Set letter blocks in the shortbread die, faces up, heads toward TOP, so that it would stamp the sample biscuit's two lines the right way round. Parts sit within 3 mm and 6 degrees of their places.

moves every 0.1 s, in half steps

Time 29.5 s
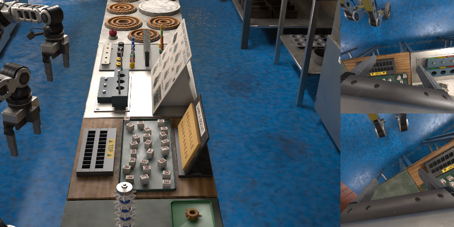C531 R400700543500600500531500595110e359657484 L402695650500600500531501595110e344654691

hold
B502500495
B508500482
L501500498 B517499465
R502502497 B525499450
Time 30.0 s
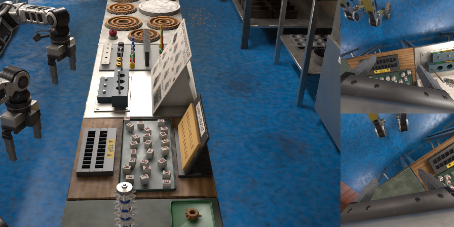C531 R401699535500600500537500593110e358657481 L411695641500600499537501593110e353654687

L503500495 B530499439
B532498433
R498500499 L501500498 B532498432
B529498438
B524499448
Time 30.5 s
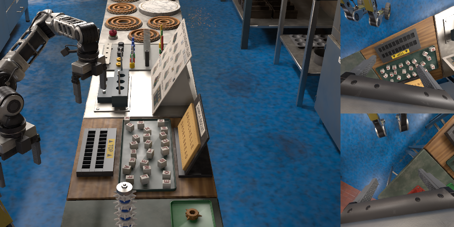C531 R404700506500600500558500581110e349657464 L439695607499600500558501582110e393654666

B518499462
R501498503 L498500503 B510500479
hold
L498500506
hold
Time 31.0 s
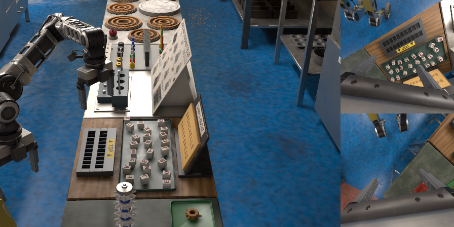C531 R404699500500600500562500578110e346657459 L444695599499600500562501578110e404654657

hold
hold
hold
L504510501500496500460
L513522502501490498460
L524542504501480498460
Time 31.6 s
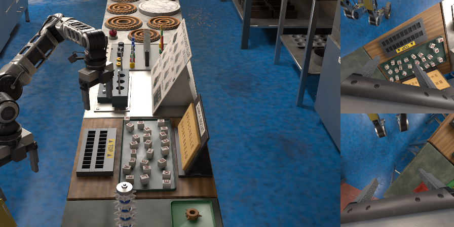C531 R404700500500600500562500578110e346657459 L445698599500600500559500580077e404655658

L534560507500472500460
L544578506500466500467
L550588508500460500500
L553592508498458499500
L553592508498458499500
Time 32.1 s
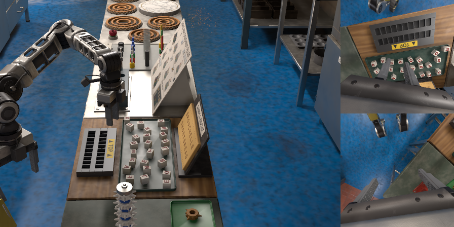C531 R404700500500600500562500578110e346657459 L457718601499600500531500595035e410661656

L553590508500458500500
L551590507500460500500
L547582506499464497500e531560490
L541570504499468497500e525568493
L529548501501476498500e515560496
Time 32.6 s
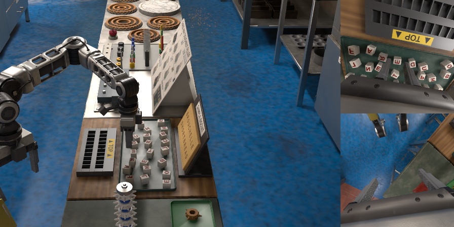C531 R404699500500600500562500578110e346657459 L469740603500600500496500600035e419676654

L518530503500486500500e509544497
L508516503500494500500e503522499
L503508502
L500504500
hold
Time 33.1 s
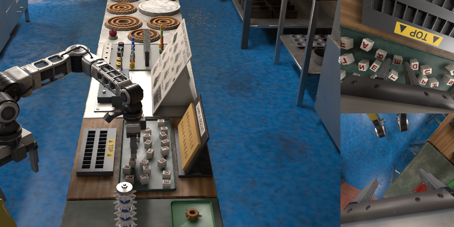C531 R404700500500600500562500578110e346657459 L472745603500600500489500599035e420682653

hold
hold
L500514500
L500526500
L502524501
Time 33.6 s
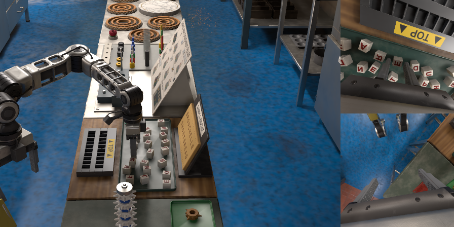C531 R404700500500600500562500578110e346657459 L471748603500600500490500599035e421681653

L500512500500500500465
L500504500
hold
hold
L500496500
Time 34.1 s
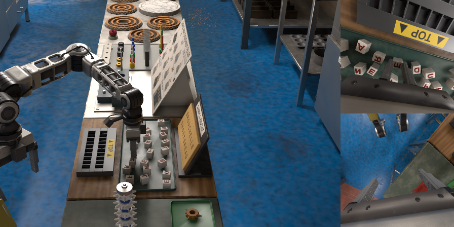C531 R404700500500600500562500578110e346657459 L472750603500600500490500599025e421680653

L500472500
L499448502
L493446507500510500500e488568511
L483460517500526500500e482588509
L466482535500550500500e466602510
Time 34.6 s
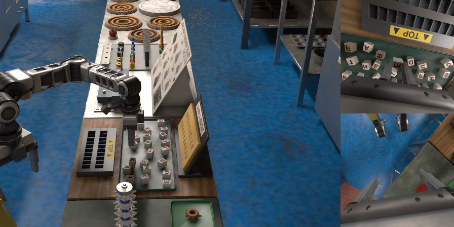C531 R404699500500600500562500578110e346657459 L469739606500600499503501600025e418693655

L452494552502572501500e449594518
L438502569503592499500e434580522
L430502576503604499500e422566524
L428502579503610502500e416542529
L429504577503610502500e412512536
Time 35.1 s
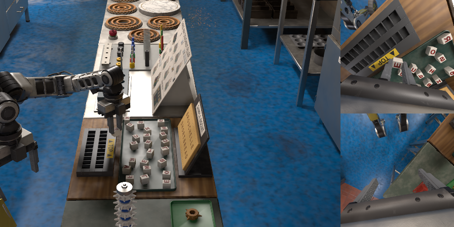C531 R404699500500600500562500578110e346657459 L453739624500600499579500561025e400713660

L434504571502602501500e411492538
L443502561502588501500e422494528
L460502543503564499500e446500514
L475504526502540501500
L489504512502520501500
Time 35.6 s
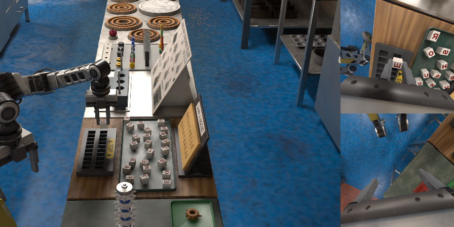C531 R404700500500600500562500578110e346657459 L441739636500600500600500506025e383714666

L498506503
hold
hold
hold
L500514500
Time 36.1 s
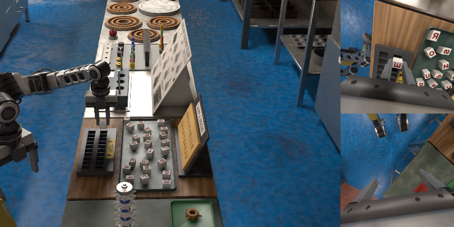C531 R404700500500600500562500578110e346657459 L441740636500600500600500505025e382714666

L500528500
L500532500498498499500
L498524499498496499500
L501518498500498500500
L500518500500502500500
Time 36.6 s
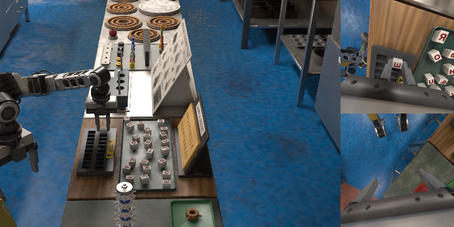C531 R404700500500600500562500578110e346657459 L441747636500600500600500506025e380715666

L498512499500504500500
hold
hold
L500504500499500502510
L500500500
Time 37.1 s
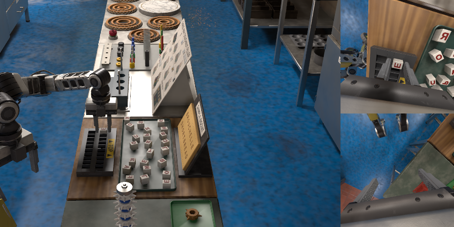C531 R404700500500600500562500578110e346657459 L441748636500600500600500505035e379715666

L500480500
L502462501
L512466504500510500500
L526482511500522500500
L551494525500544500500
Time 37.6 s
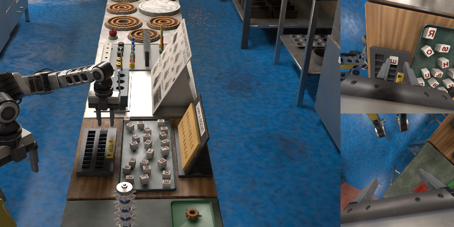C531 R404700500500600500562500578110e346657459 L445742638500600500600500493035e383713666

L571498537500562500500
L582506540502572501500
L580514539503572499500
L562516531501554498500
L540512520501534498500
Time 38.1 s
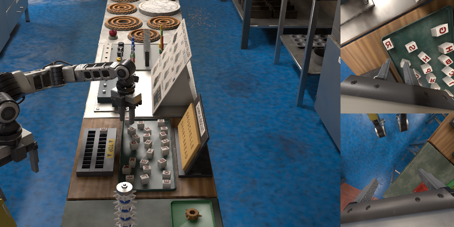C531 R404700500500600500562500578110e346657459 L464744647500600500581500441035e395705666

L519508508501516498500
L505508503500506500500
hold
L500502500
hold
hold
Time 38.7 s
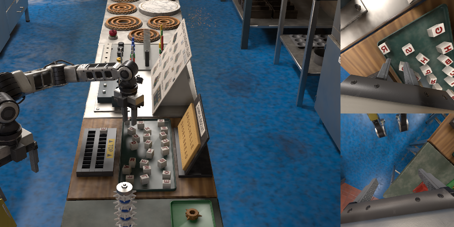C531 R404700500500600500562500578110e346657459 L465745648500600500578500437035e397704665

L505496486501502498500
L508494471501506498500
L508496464500508500500
L506500467499508502500
L505502479
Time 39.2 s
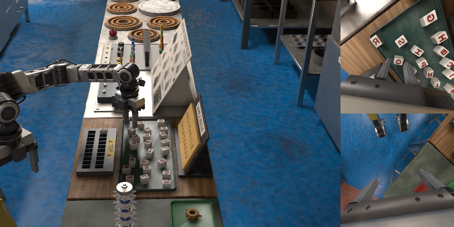C531 R404700500500600500562500578110e346657459 L467745641500600500575500433035e400703665

L503506492
hold
hold
hold
L500514500500496500500e496496502
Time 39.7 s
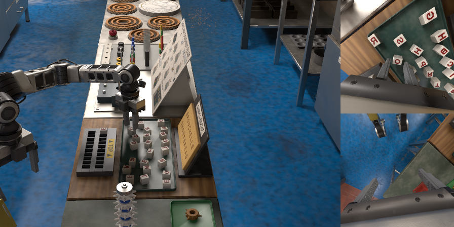C531 R404700500500600500562500578110e346657459 L467745640500600500575500434035e400703664

L502526501500492500500e496498502
L501524503e496500502
L502514501501498498465e496500502
hold
L500502500500500500500
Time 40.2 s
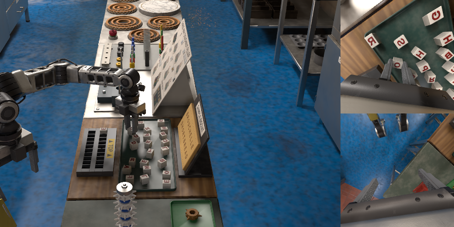C531 R404699500500600500562500578110e346657459 L467749641501600500577500436025e400702665

hold
L500498500
L500474500
L498448499500498500500
L494444488500494500500
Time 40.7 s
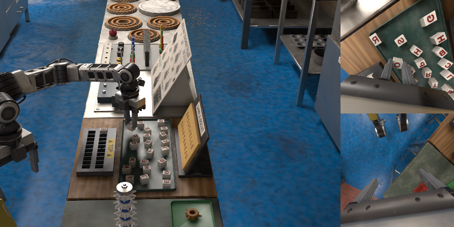C531 R404700500500600500562500578110e346657459 L467743640500600500578500437025e400702665

L488458475500488500500
L475478451500478500500
L463494428500468500500
L452500408500458500500
L447500397497452501500e512490496
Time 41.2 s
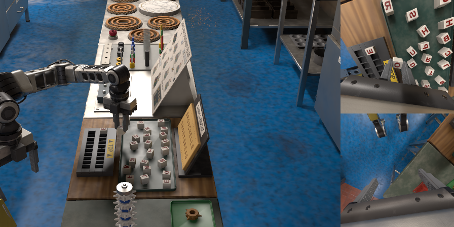C531 R404700500500600500562500578110e346657459 L458739623501600501592500460025e401702664

L446502392497450501500
L446504392497452501500
L450502400497456501500
L456502416497460501500
L469502439499470502500
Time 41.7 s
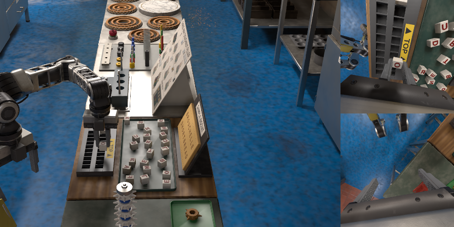C531 R404700500500600500562500578110e346657459 L445739598501600501600499499025e409696661

L480504462499482502500
L493504483
L499506494
hold
hold
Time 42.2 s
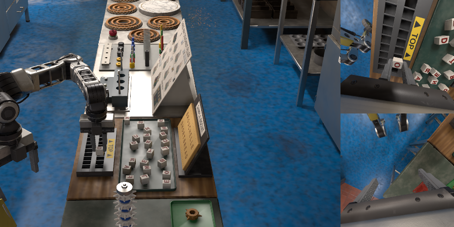C531 R404700500500600500562500578110e346657459 L443740595500600500600500504025e412693659

hold
L500514500
L500528500
L500530500500496500500
L500522500
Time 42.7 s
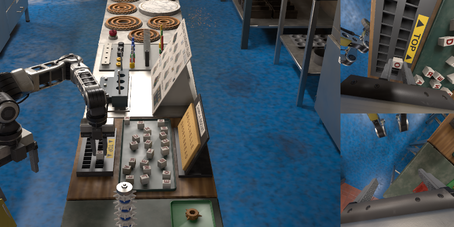C531 R404700500500600500562500578110e346657459 L443745595500600500600500506025e412693659

L500518500
L500520500500502500500
L500520500
hold
hold
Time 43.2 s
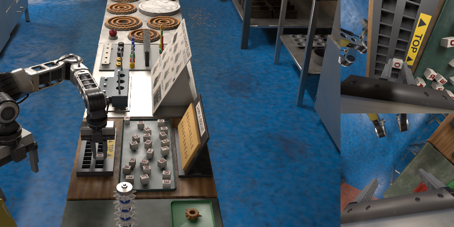C531 R404700500500600500562500578110e346657459 L443748595500600500600500505025e412694660

L501502498500500500510
L501500498
L500482500
L502462501
L513466499498494499500
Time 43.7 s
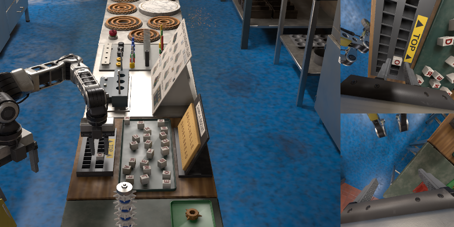C531 R404699500500600500562500578110e346657459 L444743595500600500600500505035e412694659

L531480497500488500500
L557492496500480500500
L582498494500470500500
L606500491500462500500
L621500491500456500500
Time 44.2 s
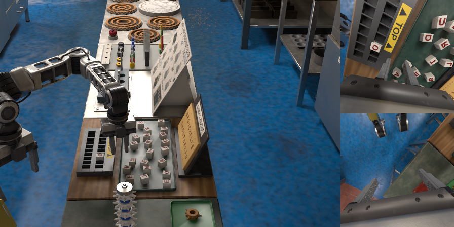C531 R404699500500600500562500578110e346657459 L464741593500600500595500531035e421684653

L624504489500454500500
L623506491498454499500e555430417
L613510491498458499500e551444409
L597512494499464497500e543464413
L569512495501476498500e532484430
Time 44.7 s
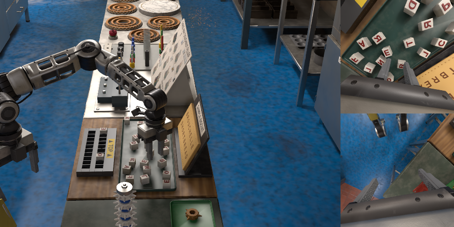C531 R404700500500600500562500578110e346657459 L493744590500600500577500564035e435668631

L543508498501486498500e519494455
L520508499500492500500e508500479
L506508499
hold
hold
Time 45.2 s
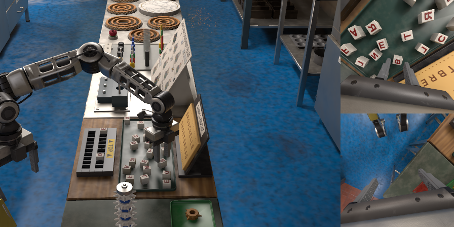C531 R404700500500600500562500578110e346657459 L497745590500600500574500567035e438668624

hold
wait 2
L499514502e501498496
L501526503e502498490
L500524500e504502491
L500514500500500500465e501504498
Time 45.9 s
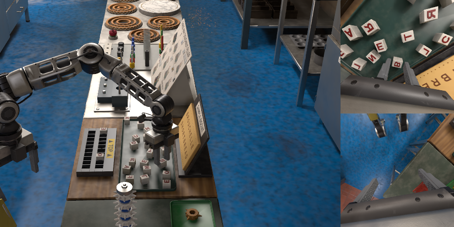C531 R404700500500600500562500578110e346657459 L497749590500600500574500567035e438668623

hold
hold
hold
L500498500
L500474500
L497450501
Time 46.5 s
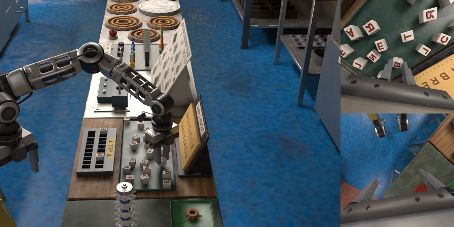C531 R404700500500600500562500578110e346657459 L497746590500600500574500567025e438667623

L487444498500506500500
L472458495500512500500
L445478491500520500500
L418494489500530500500
L395500486500540500500
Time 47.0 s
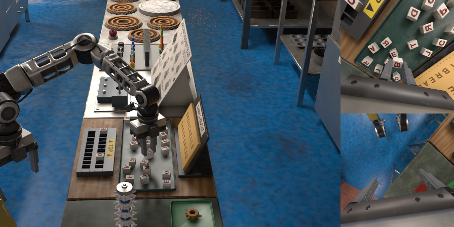C531 R404700500500600500562500578110e346657459 L483739588501600500585499553025e432663633

L383500482500544500500
L376502479501546503500
L377504480501546503500
L388504483502542501500
L403504486500536500500
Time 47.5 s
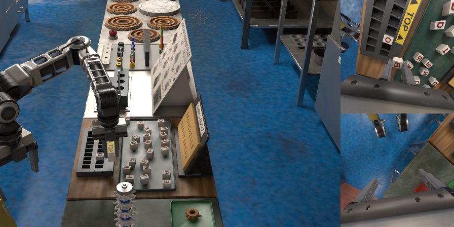C531 R404700500500600500562500578110e346657459 L452739584501600500599499515025e424672648

L431502491501526503500
L457502495501516503500
L480504498
L493506500500502500500
hold
